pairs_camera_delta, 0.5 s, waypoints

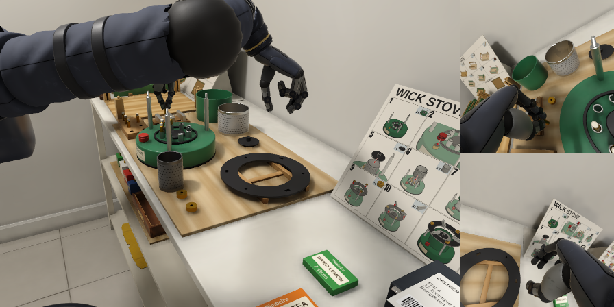R 111 -106 805, -2 90 44, 100 1 3, 29, tips 15 24 125, 24 69 125, 6 69 126, -10 40 66, -21 39 60. L -205 -155 1152, -1 89 45, -65 34 -68, 0, tips 15 -39 124, 24 -51 126, 6 -55 126, -10 -42 58, -21 -42 53. Base. Camera 479, 2 -90 -43

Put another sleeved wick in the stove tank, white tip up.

R: position x=+0 y=+0 z=+0 rotation rx=+0.0 ry=+0.0 rz=+0.0 grip=-1 thumb thumb_x=+0 thumb_y=+0 thumb_z=+0 index index_x=+0 index_y=+0 index_z=+0 middle middle_x=+0 middle_y=-1 middle_z=+0 ring ring_x=+0 ring_y=+0 ring_z=+0 little little_x=+0 little_y=+0 little_z=+0 | L: position x=+57 y=+21 z=-78 rotation rx=+1.0 ry=+0.4 rz=-1.1 thumb thumb_x=+0 thumb_y=-9 thumb_z=-3 index index_x=-1 index_y=+3 index_z=-1 middle middle_x=+0 middle_y=+6 middle_z=-3 ring ring_x=+1 ring_y=+0 ring_z=+1 little little_x=+1 little_y=+1 little_z=+1 | base forward=+0 left=+0 turn_left=+0.0
